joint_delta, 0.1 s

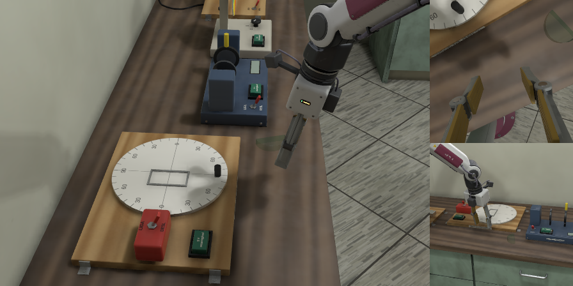R joints 4 27 106 12 37 -41, 554 -1 97, 18 11 -98, 48 -88 -1, 60. Camera 50 597 711, 61 -50 -61, -64 -77 -1

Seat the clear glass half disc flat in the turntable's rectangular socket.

R563568414605518241500
